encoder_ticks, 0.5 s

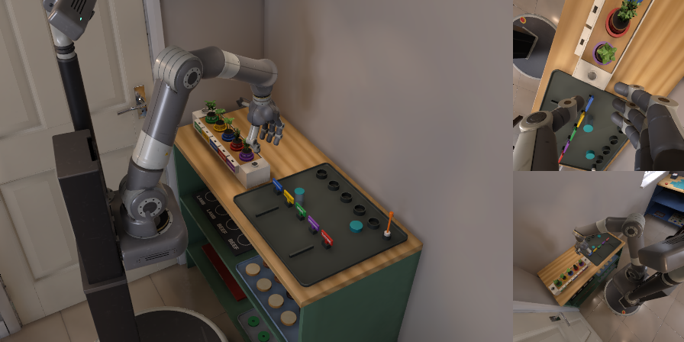R joints -6 17 24 106 -26 66 -18, 518 230 184, 4 3 -100, 84 55 5, 49, tips 0 -37 176, 30 35 178, 0 35 178, -30 36 178. Torso joints 742. Base. Camera -47 -1231 1309, 27 73 -62, 94 -35 0
1984,2239,2326,3248,1752,2803,1842,49,0,-37,176,30,35,178,0,35,178,-30,36,178,742,0,0,2048

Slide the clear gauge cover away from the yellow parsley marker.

2114,2270,2365,3244,1741,2792,1526,49,0,-37,176,30,35,178,0,35,178,-30,36,178,741,0,0,2048
